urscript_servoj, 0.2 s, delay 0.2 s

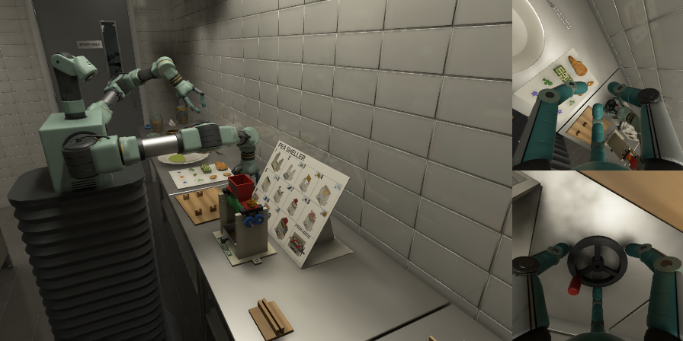R joints 94 3 -115 51 -97 88 109, 625 -43 22, 0 0 -100, 1 100 0, 93, tips 0 -55 147, 47 27 146, -48 27 147. L joints 131 63 -104 109 -113 92 16, 527 332 328, 56 -11 -82, 83 -2 56, 36, tips 0 26 147, 22 -13 147, -22 -13 146. Torso joints 393. Base. Camera 145 -1222 618, 37 85 -37, 91 -41 -2
servoj([1.6399, 0.0591, -2.0034, 0.8914, -1.6905, 1.5320, 1.9072]) # right
rq_move(87) # right
set_thumb([0.000, -0.055, 0.147]) # right
set_index([0.047, 0.027, 0.146]) # right
set_middle([-0.048, 0.027, 0.147]) # right
servoj([2.2869, 1.1021, -1.8108, 1.8978, -1.9670, 1.6105, 0.2774]) # left
rq_move(191) # left
set_thumb([0.000, 0.026, 0.147]) # left
set_index([0.022, -0.013, 0.147]) # left
set_middle([-0.022, -0.013, 0.146]) # left
set_torso([0.393])
set_base([0.000, 0.000, 0.0000])

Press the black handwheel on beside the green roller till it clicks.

rq_move(105) # right
set_thumb([0.000, -0.050, 0.147]) # right
set_index([0.041, 0.023, 0.146]) # right
set_middle([-0.041, 0.024, 0.147]) # right
set_thumb([0.000, 0.025, 0.147]) # left
set_index([0.023, -0.013, 0.147]) # left
